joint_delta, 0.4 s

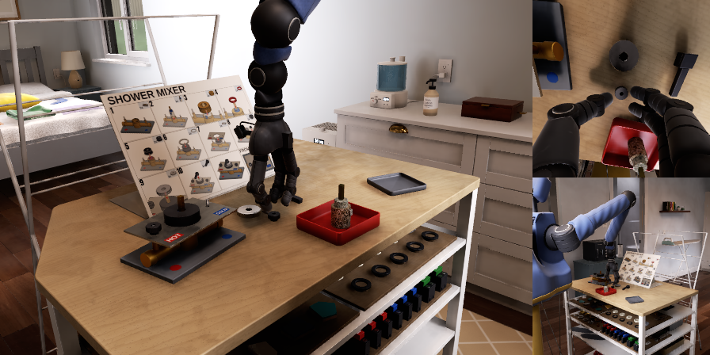R joints 117 12 -144 107 -40 14 -88, 702 -83 50, 0 -3 -100, -7 -100 3, 27, tips 0 -25 177, 15 24 178, -15 24 178. Torso joints 742. Camera 233 694 420, 50 -80 -33, -85 -52 -4

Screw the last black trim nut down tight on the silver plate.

R472520536491458484483499t500500500i500499500m500501500
